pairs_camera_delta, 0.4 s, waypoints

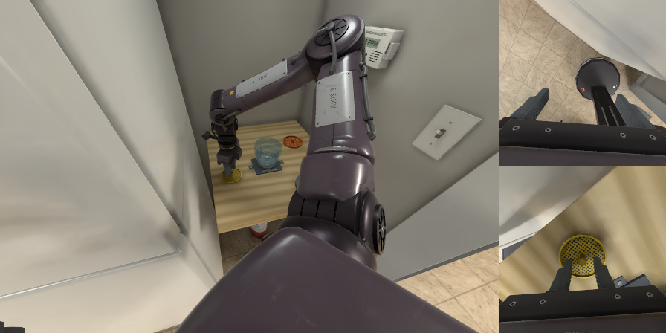R -77 13 682, 0 71 70, 29 -67 68, 34. L -303 217 150, 0 71 70, 72 -49 50, 110. Base. Head -54 45. Camera 529, 0 -71 -70

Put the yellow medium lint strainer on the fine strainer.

R: position x=+0 y=+12 z=+12 rotation rx=+0.0 ry=-0.1 rz=+0.2 | L: position x=+0 y=+0 z=+0 | base forward=+0 left=+0 turn_left=+0.0 | head pan=+1.0 tilt=+0.0
